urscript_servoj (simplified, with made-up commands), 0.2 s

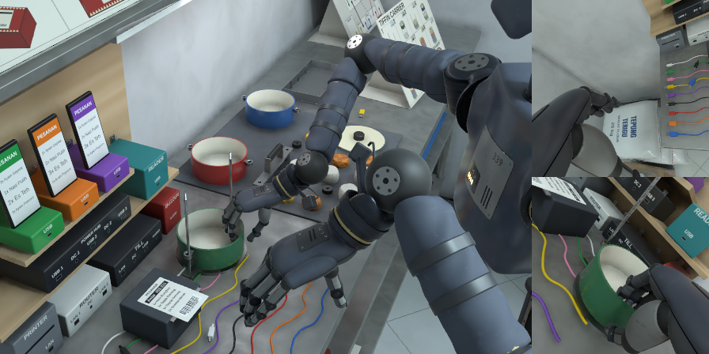R joints 72 65 -114 116 -4 -46 101, 515 -270 46, 28 3 -96, 96 7 28, 25, tips 15 27 124, 22 67 126, 4 66 125, -12 67 122, -27 69 109. L joints 75 61 -43 124 71 -102 51, 475 270 374, 0 0 -100, -100 0 0, 96, tips 15 12 123, 21 -106 124, 4 -106 125, -13 -107 122, -28 -104 102. Torso joints 788. Base. Camera 575 861 973, -8 -82 -56, -100 8 2
right: servoj([1.2570, 1.1297, -1.9818, 2.0191, -0.0771, -0.8013, 1.7553])
right: rq_move(190)
right: set_thumb([0.015, 0.027, 0.124])
right: set_index([0.022, 0.067, 0.126])
right: set_middle([0.004, 0.066, 0.125])
right: set_ring([-0.012, 0.067, 0.122])
right: set_little([-0.027, 0.069, 0.109])
left: servoj([1.3163, 1.0730, -0.7440, 2.1586, 1.2429, -1.7730, 0.8825])
left: rq_move(0)
left: set_thumb([0.015, 0.012, 0.123])
left: set_index([0.021, -0.106, 0.124])
left: set_middle([0.004, -0.106, 0.125])
left: set_ring([-0.013, -0.107, 0.122])
left: set_little([-0.028, -0.104, 0.102])
set_torso([0.788])
set_base([0.000, 0.000, 0.0000])

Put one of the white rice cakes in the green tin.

right: servoj([1.2705, 1.1420, -1.9802, 2.0357, -0.0588, -0.8035, 1.7380])
right: rq_move(189)
right: set_thumb([0.015, 0.026, 0.124])
right: set_index([0.021, 0.067, 0.126])
right: set_ring([-0.012, 0.066, 0.122])
right: set_little([-0.027, 0.070, 0.109])
